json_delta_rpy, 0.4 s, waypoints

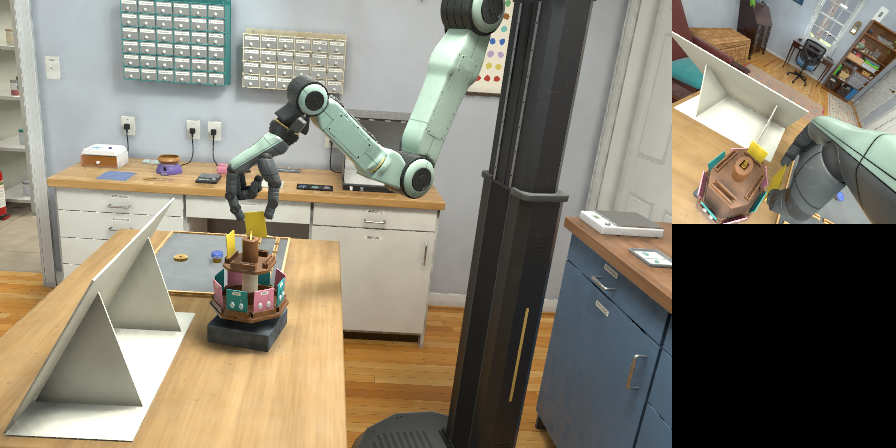R 581 193 248, -8 15 -99, 97 -21 -11, 23, tips 19 26 148, 20 85 150, 8 52 87, -14 48 78. Base. Camera 639 1330 601, -19 -93 -31, -98 18 6

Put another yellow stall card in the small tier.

{"arm": {"position": {"x": -0.2, "y": 22.5, "z": -8.6}, "rotation": {"roll": -0.5, "pitch": 0.9, "yaw": -9.1}, "grip": 0.18, "thumb": {"thumb_x": 0.0, "thumb_y": 1.4, "thumb_z": -0.3}, "index": {"index_x": 0.1, "index_y": -2.1, "index_z": -0.3}, "middle": {"middle_x": -0.1, "middle_y": 0.3, "middle_z": -0.3}, "ring": {"ring_x": 0.3, "ring_y": 0.0, "ring_z": -0.1}}, "base": {"forward": -0.1, "left": 0.0, "turn_left": 0.0}}
